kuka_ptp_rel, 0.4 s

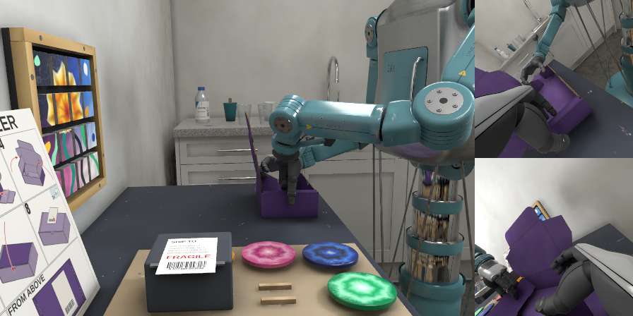R joints -5 11 -2 84 113 -45 -30, 412 -119 69, 14 98 -16, 99 -12 12, 61, tips 15 9 125, 21 84 125, 4 84 125. L joints 42 22 -49 81 71 -76 -61, 439 75 56, 1 4 -100, 13 99 4, 28, tips 15 -18 125, 15 -76 126, 5 -47 86. Torso joints 375. Base. Camera 690 958 322, -14 -97 -18, -99 15 -2

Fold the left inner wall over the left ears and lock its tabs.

R: GRIP(59.2)
L: GRIP(26.4)
L: SET_middle({middle_x 0.9, middle_y 3.5, middle_z -9.7})
